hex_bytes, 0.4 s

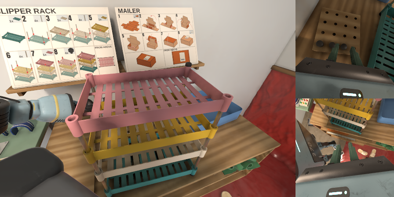R 228 178 36, -42 82 39, 68 0 73, 24. L -189 547 536, 62 73 30, 43 0 -90, 35. Base. Head 27 36. Camera 637, 0 59 81, 100 0 0

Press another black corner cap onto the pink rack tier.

800800800800800800C8D7978139B980881C803AD7800800800800800
